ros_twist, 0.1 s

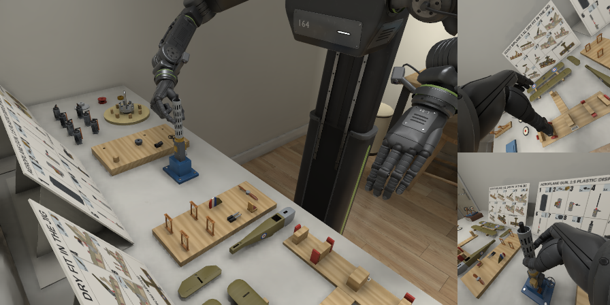R 443 -200 980, -9 74 -66, 99 14 1, 9, tips 14 23 105, 13 53 105, 6 38 54, -9 36 48, -18 35 44. L 395 327 1076, 0 0 -100, -100 0 0, 81, tips 13 10 103, 18 -89 104, 3 -90 105, -11 -90 102, -24 -88 86. Base. Camera 884 454 1384, -59 -60 -54, -73 68 4

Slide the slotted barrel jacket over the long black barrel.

right_twist: {linear: {x: -0.004, y: -0.003, z: -0.002}, angular: {x: 0.00, y: 0.00, z: 0.00}}
right_gripper: {position: 0.000}
right_thumb: {thumb_x: 0.000, thumb_y: 0.000, thumb_z: 0.000}
right_index: {index_x: 0.000, index_y: 0.000, index_z: 0.000}
right_middle: {middle_x: 0.000, middle_y: 0.000, middle_z: 0.000}
right_ring: {ring_x: 0.000, ring_y: 0.000, ring_z: 0.000}
right_little: {little_x: 0.000, little_y: 0.000, little_z: 0.000}
left_twist: {linear: {x: 0.000, y: 0.000, z: 0.000}, angular: {x: 0.00, y: 0.00, z: 0.00}}
left_gripper: {position: 0.081}
left_thumb: {thumb_x: 0.000, thumb_y: 0.000, thumb_z: 0.000}
left_index: {index_x: 0.000, index_y: 0.000, index_z: 0.000}
left_middle: {middle_x: 0.000, middle_y: 0.000, middle_z: 0.000}
left_ring: {ring_x: 0.000, ring_y: 0.000, ring_z: 0.000}
left_little: {little_x: 0.000, little_y: 0.000, little_z: 0.000}
cmd_vel: {linear: {x: 0.000, y: 0.000}, angular: {z: 0.00}}
